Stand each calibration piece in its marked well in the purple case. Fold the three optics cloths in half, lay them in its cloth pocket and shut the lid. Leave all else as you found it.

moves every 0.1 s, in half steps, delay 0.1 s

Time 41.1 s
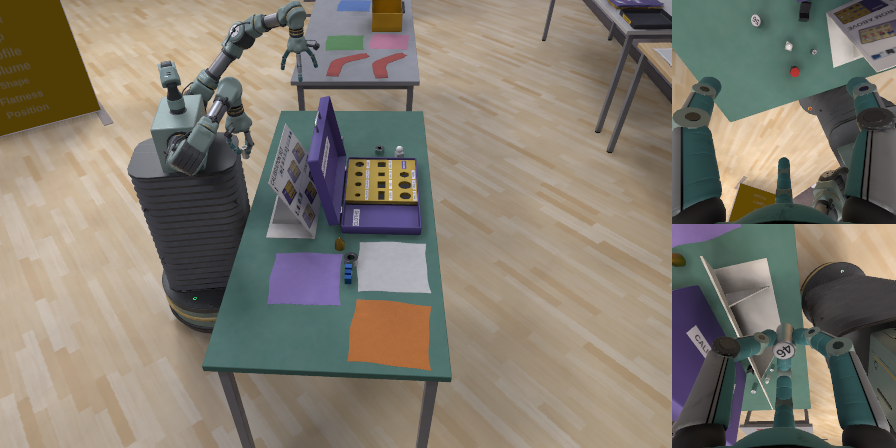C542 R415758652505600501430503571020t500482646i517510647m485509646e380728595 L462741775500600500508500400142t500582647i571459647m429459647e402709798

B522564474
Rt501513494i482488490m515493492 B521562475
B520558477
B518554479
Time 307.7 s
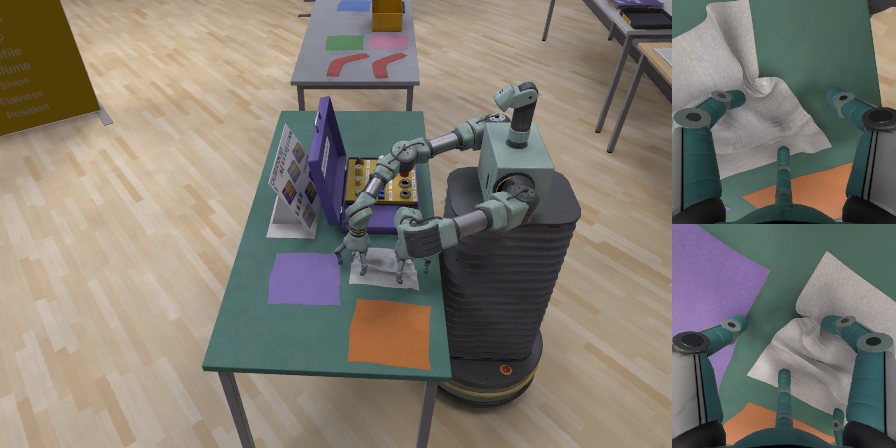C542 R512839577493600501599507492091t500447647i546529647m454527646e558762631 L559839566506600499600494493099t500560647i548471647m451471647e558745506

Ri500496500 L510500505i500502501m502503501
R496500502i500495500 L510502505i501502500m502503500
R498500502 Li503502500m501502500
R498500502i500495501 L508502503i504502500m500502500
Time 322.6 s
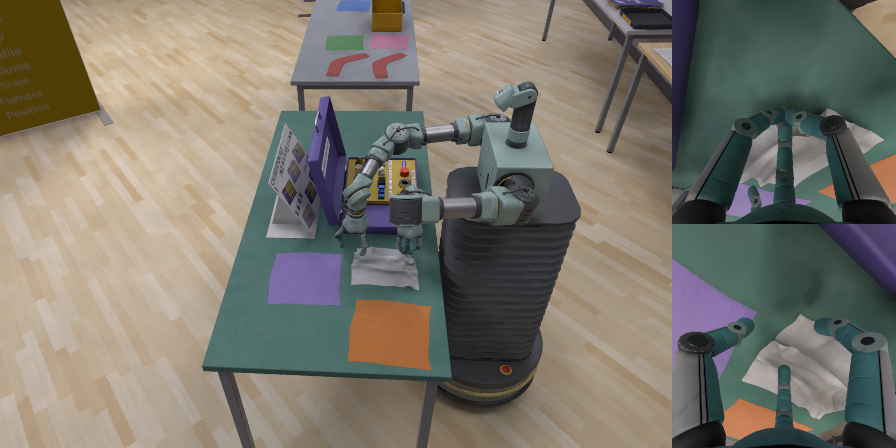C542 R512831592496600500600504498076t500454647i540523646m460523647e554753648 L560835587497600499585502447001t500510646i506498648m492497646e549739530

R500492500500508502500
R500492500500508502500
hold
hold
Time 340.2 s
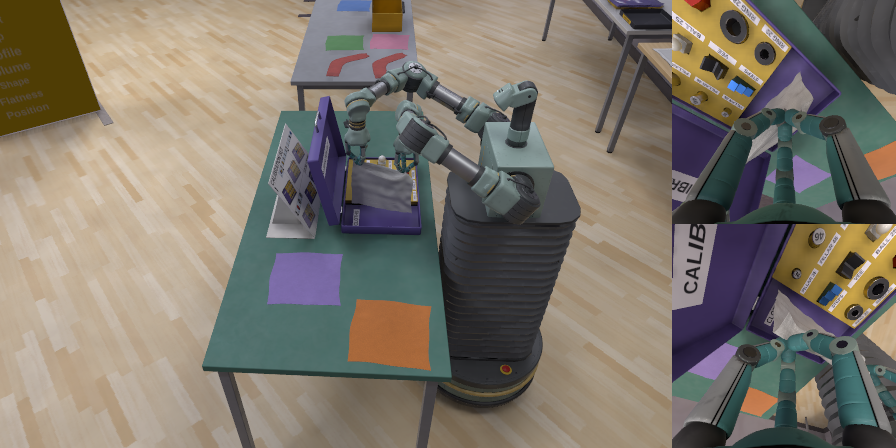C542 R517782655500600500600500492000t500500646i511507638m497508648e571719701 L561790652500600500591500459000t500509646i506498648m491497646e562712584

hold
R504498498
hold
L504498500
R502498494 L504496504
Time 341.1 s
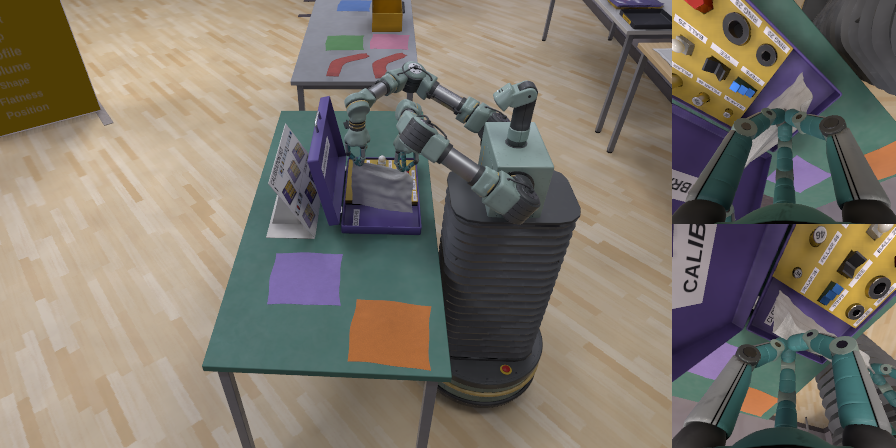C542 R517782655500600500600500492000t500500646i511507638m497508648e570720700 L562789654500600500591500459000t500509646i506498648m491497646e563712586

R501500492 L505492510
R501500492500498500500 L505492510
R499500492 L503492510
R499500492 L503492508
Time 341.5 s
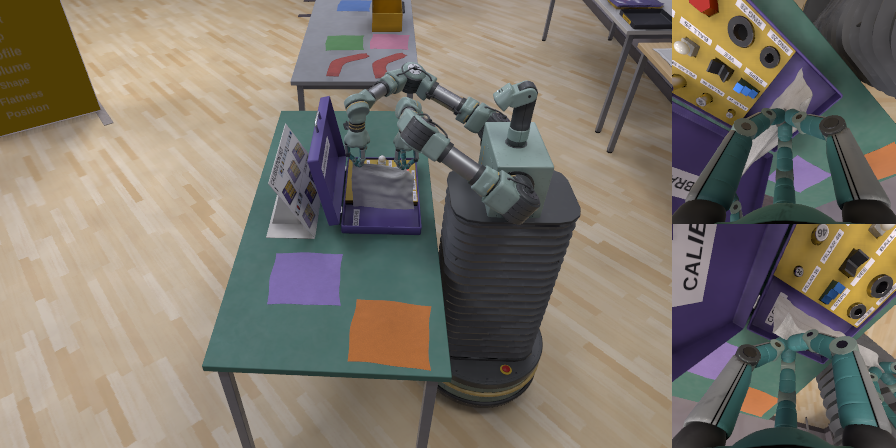C542 R516783654500600500600500493000t500500646i511507638m497508648e570720700 L562788656500600500591500460000t500509646i506498648m491497646e564712588

R499502492 L502494506
R502504494 L504500502
R502506496 L504506500
R502508496 L504510498
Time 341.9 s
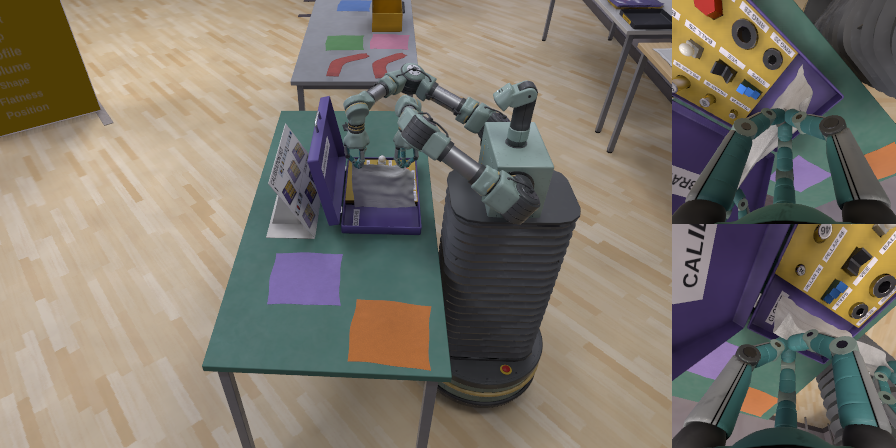C542 R516784653500600500600500493000t500500646i511507638m497508648e569721699 L562788657500600500591500460000t500509646i506498648m491497646e564712589

R502510496 L504510496
R502510496 L504508496
R502510494 L501508492
R501512488 L501512484
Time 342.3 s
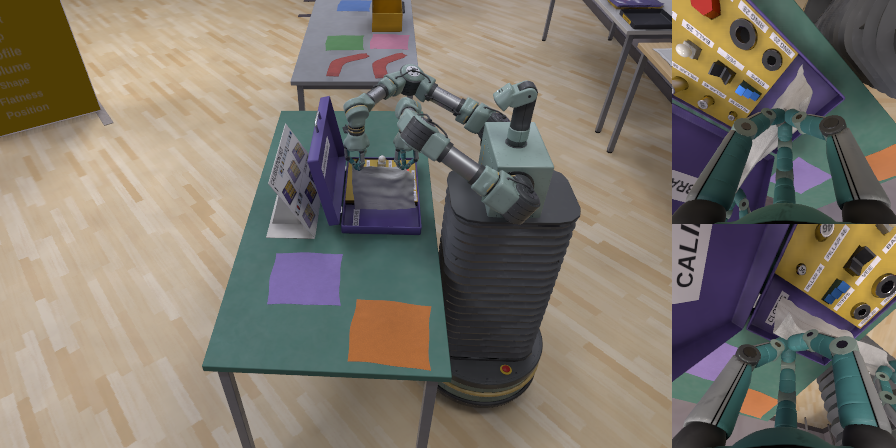C542 R516786652500600500600500493000t500500646i511507638m497508648e569722699 L562790657500600500591500459000t500509646i506498648m491497646e564713589

R501516482 L500518478
R500518478 L502520474
R500518478 L502520474
R500518478 L502518474
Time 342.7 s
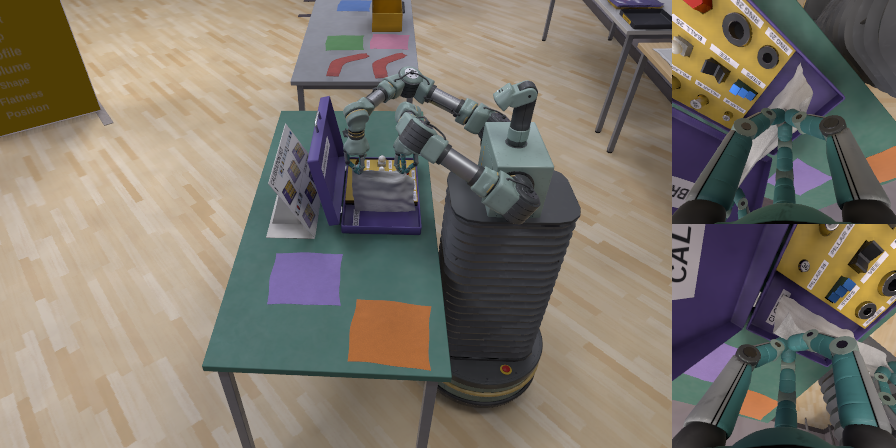C542 R516790650500600500600500493000t500500646i511507638m497508648e567724697 L562794654500600500591500460000t500509646i506498648m491497646e561715585

R500518478 L500518474
R502518478 L500518474
R500518478 L502520474
R500518478 L502520474
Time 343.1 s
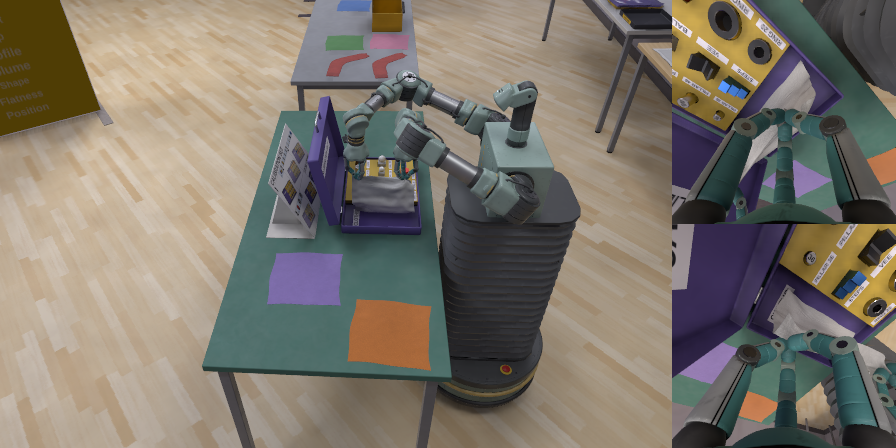C542 R516793646500600500600500493000t500500646i511507638m497508648e565727695 L561798649500600500591500459000t500509646i506498648m491497646e559716582

R500518478 L502518474
R500518476 L500518474
R500518478 L500518474
R500518478 L500520474
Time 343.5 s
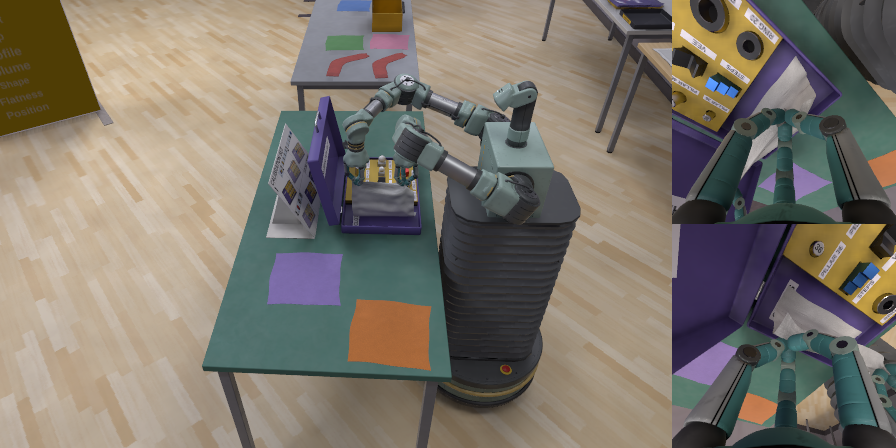C542 R515797642500600500600500493000t500500646i511507638m497508648e563729692 L561802645500600500591500460000t500509646i506498648m491497646e557718578

R502518478 L502520474
R502518478 L502520474
R500518478 L500518474
R500518478 L500518474
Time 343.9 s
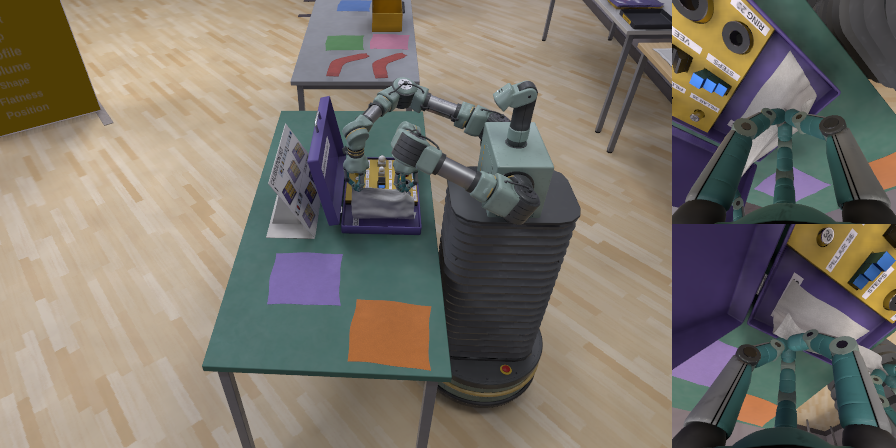C542 R515801638500600500600500493000t500500646i511507638m497508648e561731690 L561806640500600500591500460000t500509646i506498648m491497646e556719575

R500518478 L500518474
R500518478 L502518474
R500518478 L500518474
R500518478 L502520474
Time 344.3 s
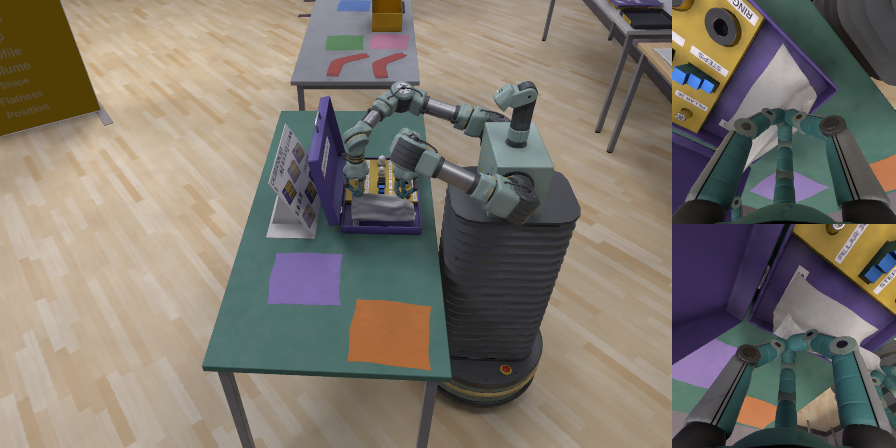C542 R515805634500600500600500493000t500500646i511507638m497508648e560734687 L560809636500600500591500460000t500509646i506498648m491497646e554721572

R502520478 L500520474
R503518480 L500520474
R501518480 L500518474
R500518478 L502518474
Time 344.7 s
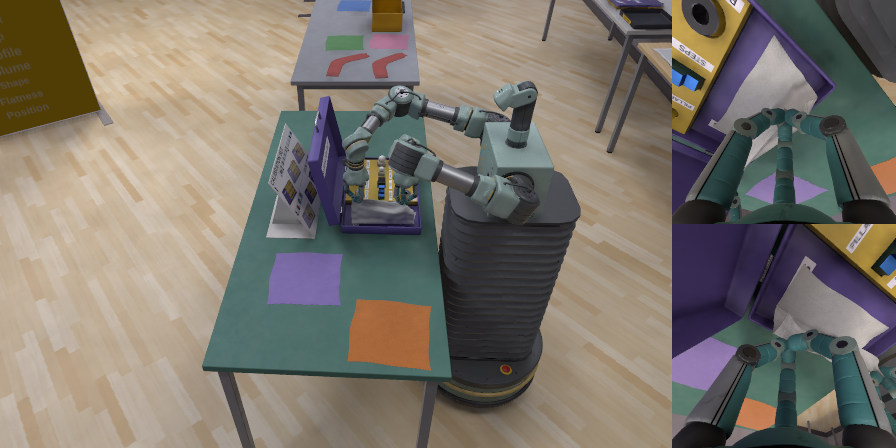C542 R515809631500600500600500493000t500500646i511507638m497508648e558737684 L560814631500600500591500460000t500509646i506498648m491497646e552723569

R500520478 L502518474
R500518478 L500520476
R501514482 L501516480
R501508488 L501510486
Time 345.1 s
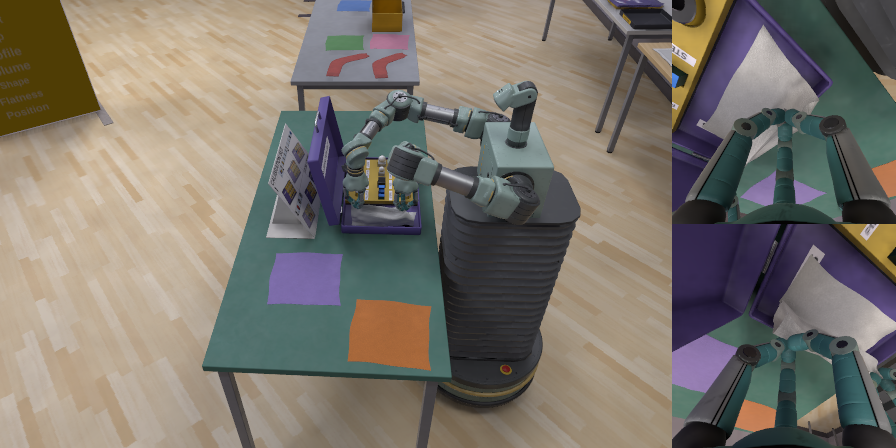C542 R514813627500600500600500493000t500500646i511507638m497508648e557739681 L560818627500600500591500459000t500509646i506498648m491497646e551725566

hold
L504498498498500500500
hold
hold
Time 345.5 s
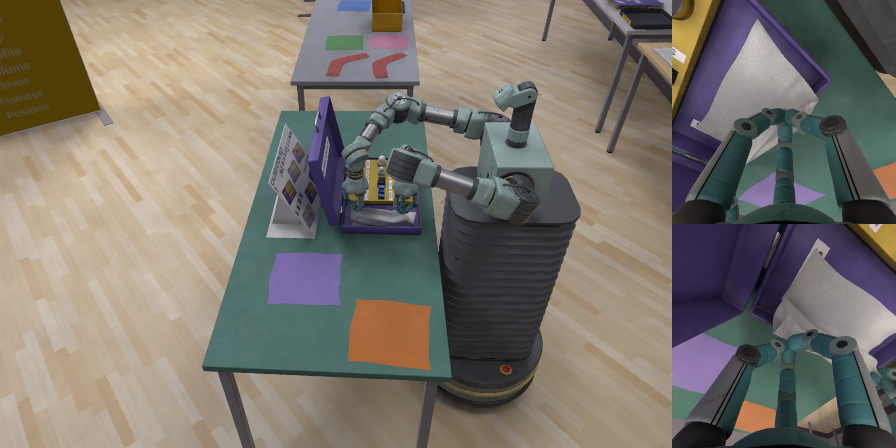C542 R514814626500600500600500493000t500500646i511507638m497508648e557740680 L560819626500600500591500459000t500509646i506498648m491497646e551725565

hold
hold
R502498498 L502498496
R502498496
hold
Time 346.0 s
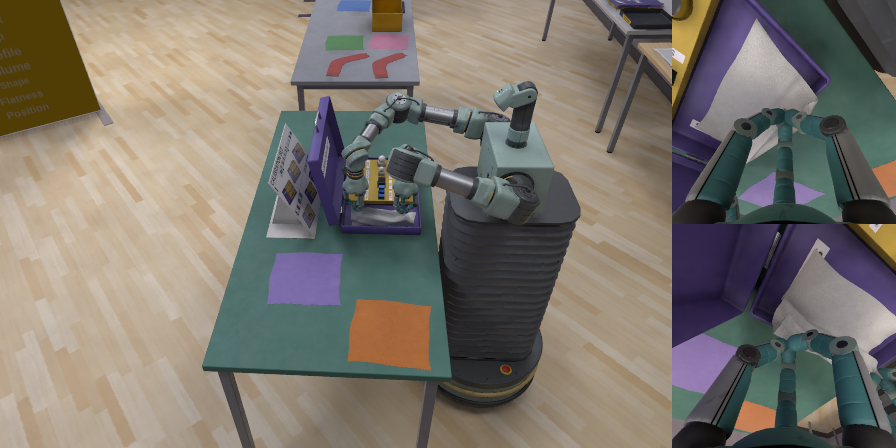C542 R514814626500600500600500493000t500500646i511507638m497508648e557740680 L560818625500600499591500459000t500509646i506498648m491497646e551725565

hold
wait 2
R504502504 L504504500
R507508510 L506508502
R507514514 L508514503502500500500
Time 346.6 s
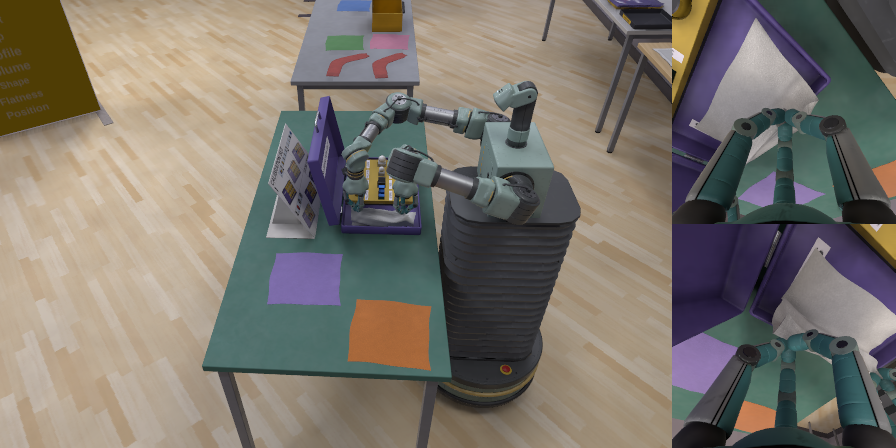C542 R514815626500600500600500493000t500500646i511507638m497508648e557740681 L560819626500600499591500460000t500509646i506498648m491497646e551725566

R507514514 L508514505
R509514515 L509514509
R510514521 L509512513
R508514525 L509510517
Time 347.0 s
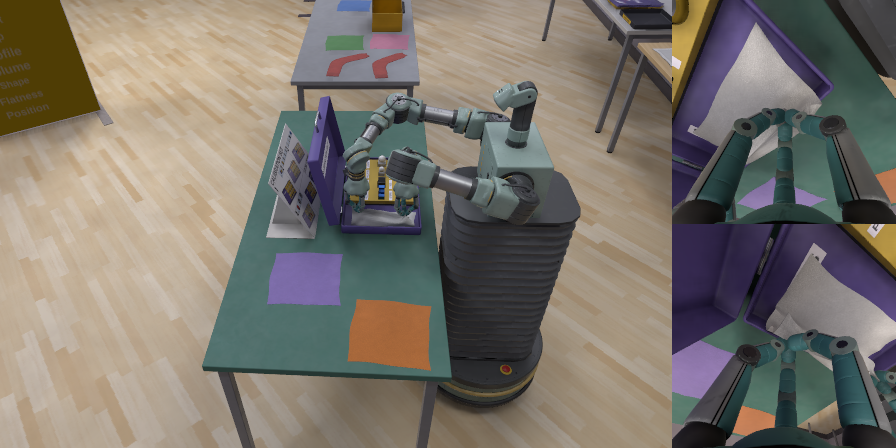C542 R515818629500600500600500493000t500500646i511507638m497508648e557742684 L561822627500600500591500459000t500509646i506498648m491497646e551728567

R508514525 L507510518
R508514525 L507510518
R508514525 L507512516
R508514525 L507512516
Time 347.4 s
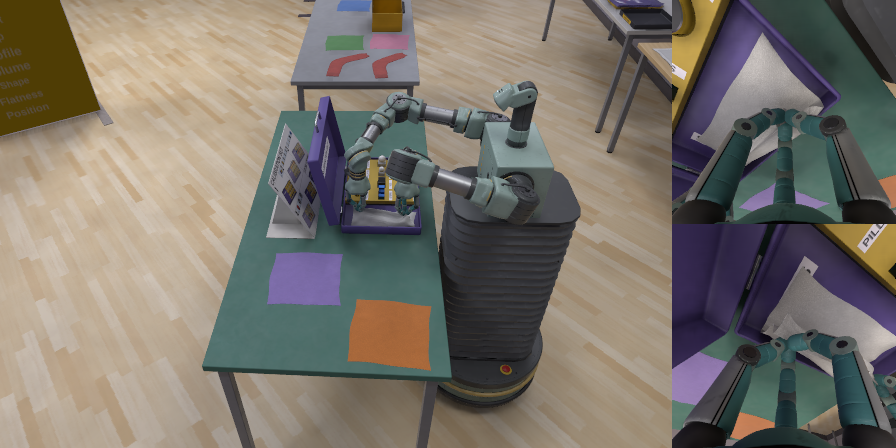C542 R517821635500600500600500493000t500500646i511507638m497508648e558744688 L562825631500600500591500459000t500509646i506498648m491497646e551730571

R508514525 L507512516
R508514525 L507510516
R508514523 L509510515
R506514524 L507512516
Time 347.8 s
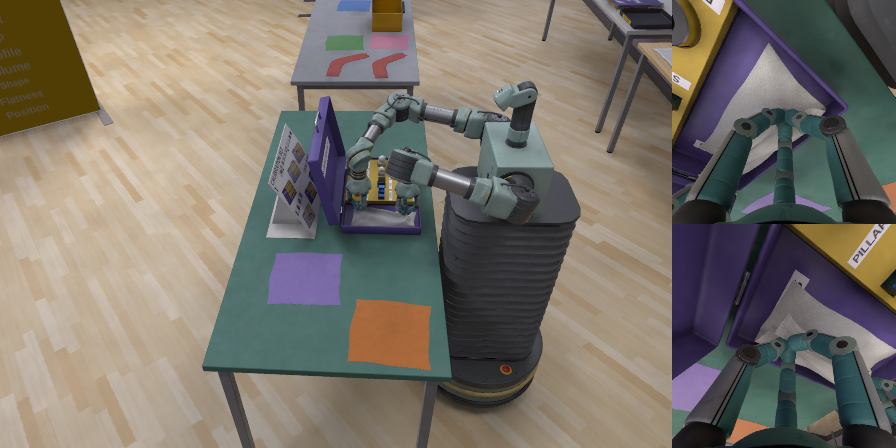C542 R518825640500600500600500493000t500500646i511507638m497508648e560745693 L563827634500600500591500459000t500509646i506498648m491497646e551732575

R506514522 L505512516
R506514522 L505512516
R506516522 L505510516
R503516520 L505512516
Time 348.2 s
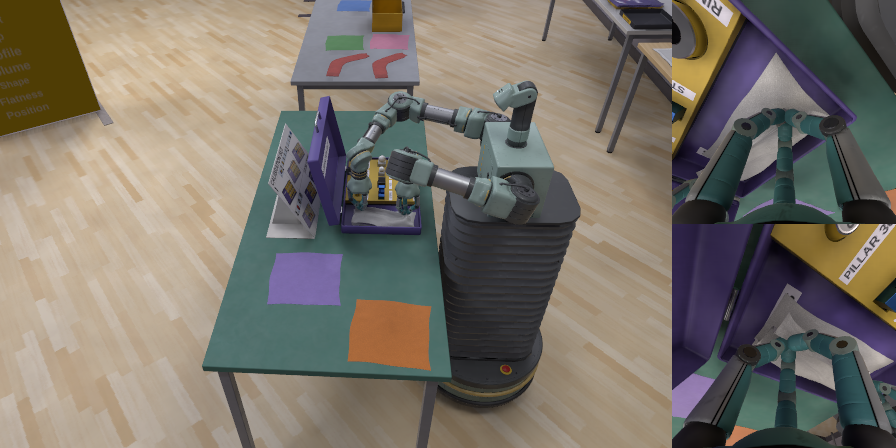C542 R518828644500600500600500493000t500500646i511507638m497508648e561747696 L563830637500600500591500459000t500509646i506498648m491497646e551735578

R503514520 L505512514
R503514520 L505512514
R505514520 L505510514
R505514518 L505510512
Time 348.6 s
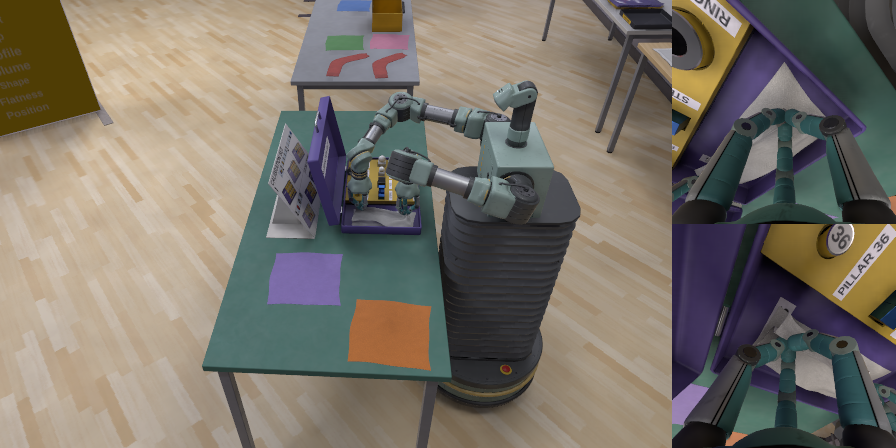C542 R519831648500600500600500493000t500500646i511507638m497508648e562749699 L564832641500600500591500459000t500509646i506498648m491497646e552737581

R503514514 L503510510
R503512510 L503510508
R503512508 L502510506
R503512508 L504508506
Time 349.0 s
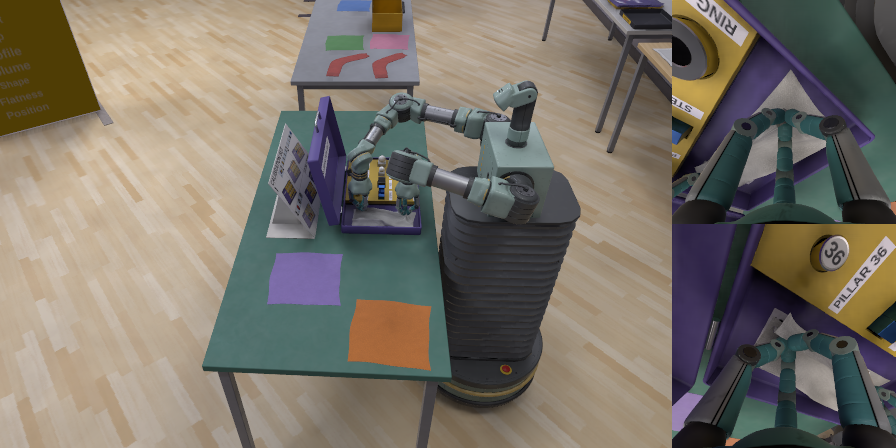C542 R519834650500600500600500493000t500500646i511507638m497508648e563751700 L564835643500600500591500459000t500509646i506498648m491497646e552739583

R503512508 L504508506
R502506506
hold
hold
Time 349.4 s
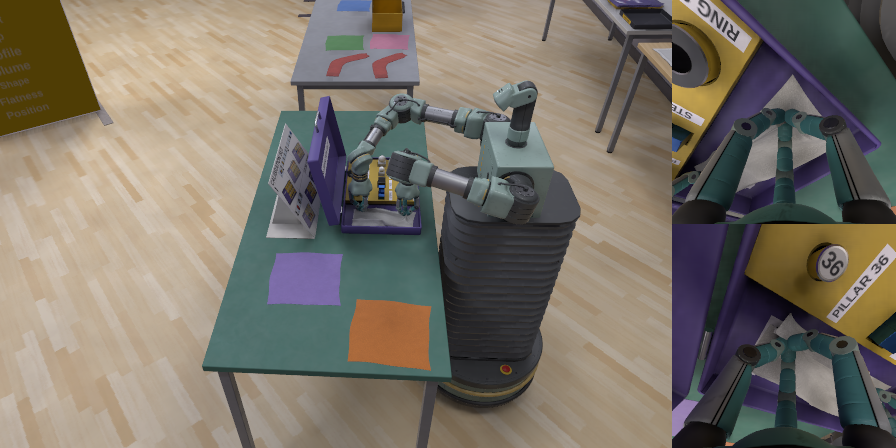C542 R519836652500600500600500493000t500500646i511507638m497508648e563752701 L564836644500600500591500459000t500509646i506498648m491497646e553740585

hold
R501498492
R501498488 L502498498
R501498484
R501498484 L502500498
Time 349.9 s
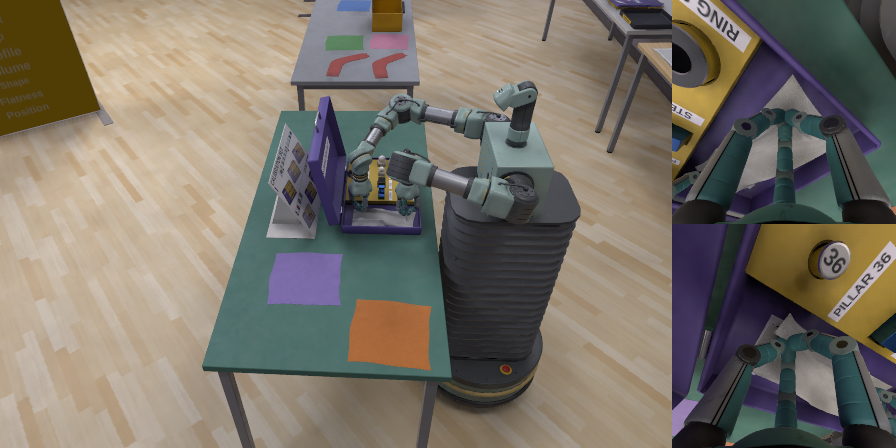C542 R519836651500600500600500493000t500500646i511507638m497508648e563752700 L564836644500600500591500459000t500509646i506498648m491497646e553740585

R501498484
R501498484
hold
hold
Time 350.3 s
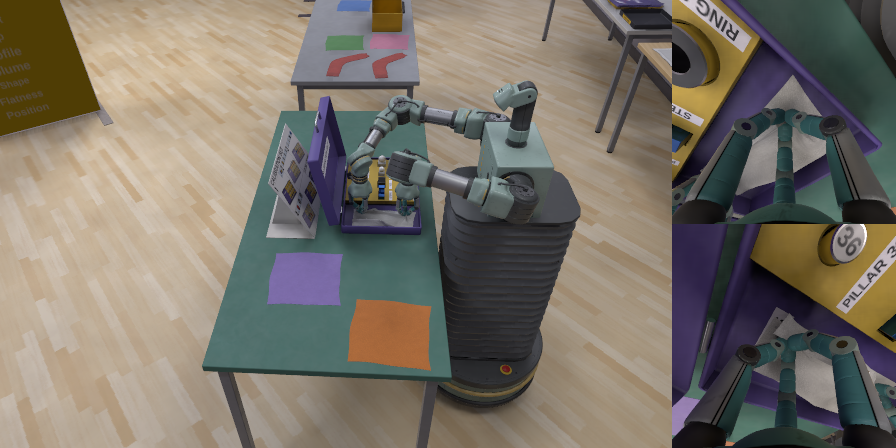C542 R519836648500600500600500493000t500500646i511507638m497508648e562752698 L564836644500600500591500459000t500509646i506498648m491497646e553741585

hold
Rt500527479i487493493m535475465 Lt500473482i464519465m535518469
Rt500515488i493496498m525481477 Lt500484488i475513477m525513480
Rt500487500i505503505m500496494 Lt500504497i500499493m502499495
Rt500471502i514508508m480507499 Lt500519501i518488499m484489500
Rt500476501i516510507m476510500 Lt500522502i521486500m481487501
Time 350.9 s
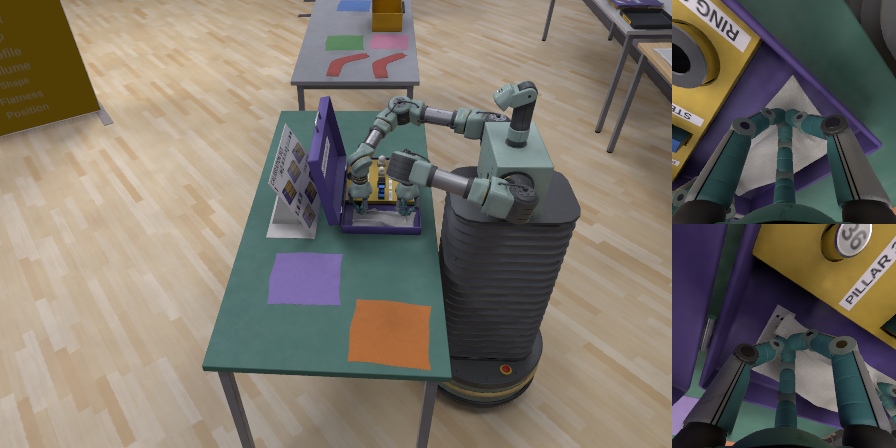C542 R519836648500600500600500493003t500493646i513507641m496506645e562752698 L564836644500600500591500459004t500511644i508497645m491496644e553741585

Rt500482500i511506504m479509502 Lt500518503i521487502m481488503
Lt500506501i509494501m492495501
Li502499500
Rm499500500
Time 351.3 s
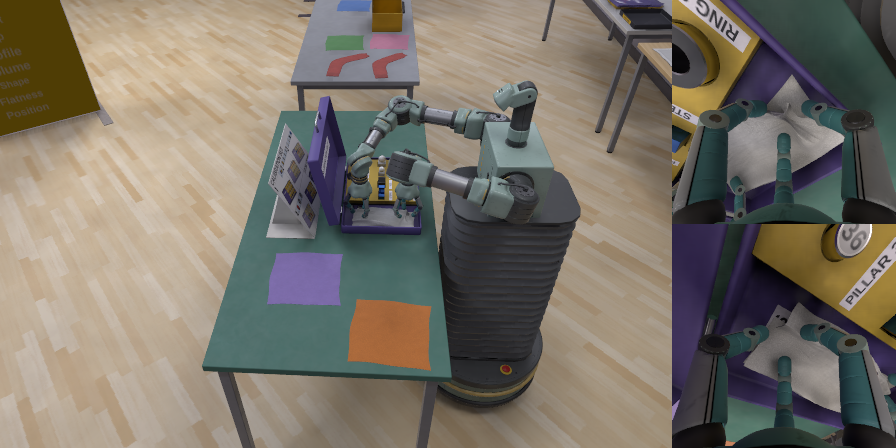C542 R519836648500600500600500493044t500470646i526515647m474516647e562752698 L564836644500600500591500459047t500531647i528484646m473484646e553741585

Li499501500m501501500
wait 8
R502496498 L502496498
R502486498 L502486498
R502474498 L502474498
R502466498 L502468498
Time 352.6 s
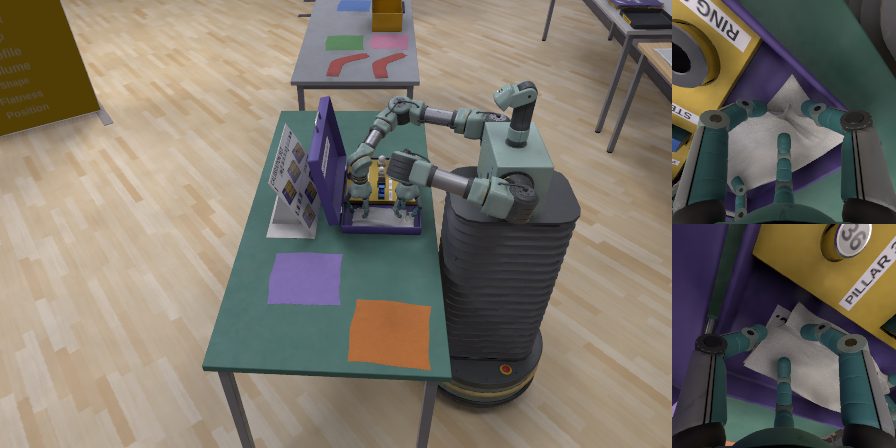C542 R519835648500600500600500493045t500470646i526515647m473516647e562751698 L564835644500600500591500459045t500531647i526485646m474485646e553739584

R504466498 L502466498
R504466498 L502466498
R502466498 L502466498
R502466500 L502466498
